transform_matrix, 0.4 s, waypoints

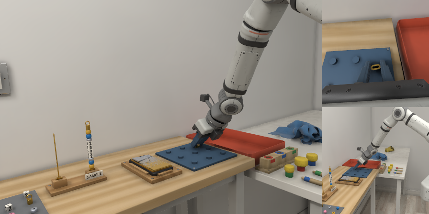R 782 57 25, 62 26 -74, 38 -92 0, 23. Camera -109 401 320, 96 -23 -17, -24 -97 -5
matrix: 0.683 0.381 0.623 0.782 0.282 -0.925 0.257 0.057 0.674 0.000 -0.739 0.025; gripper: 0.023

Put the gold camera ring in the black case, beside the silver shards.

matrix: 0.683 0.381 0.623 0.782 0.282 -0.925 0.257 0.058 0.674 0.000 -0.738 0.040; gripper: 0.014
